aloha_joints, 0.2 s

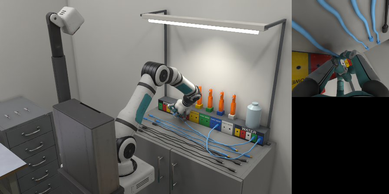R joints -6 38 89 47 51 -107, 685 211 37, 12 59 -80, 8 79 60, 39, tips 0 28 100, 8 1 143, 16 22 108, -16 22 108, -9 1 143. Torso joints 528. Base. Camera -586 -856 875, 63 67 -39, 72 -70 -3
[-0.104, 0.669, 1.545, 0.828, 0.896, -1.869, 0.25, 0.000, 0.028, 0.100, 0.008, 0.001, 0.143, 0.016, 0.022, 0.108, -0.016, 0.022, 0.108, -0.009, 0.001, 0.143, 0.528, 0.000, 0.000, 0.000]

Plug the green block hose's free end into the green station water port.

[-0.103, 0.602, 1.635, 0.856, 0.825, -1.824, 0.25, 0.000, 0.028, 0.100, -0.011, 0.002, 0.130, 0.016, 0.022, 0.109, -0.016, 0.022, 0.108, 0.011, 0.001, 0.129, 0.528, 0.000, 0.000, 0.000]
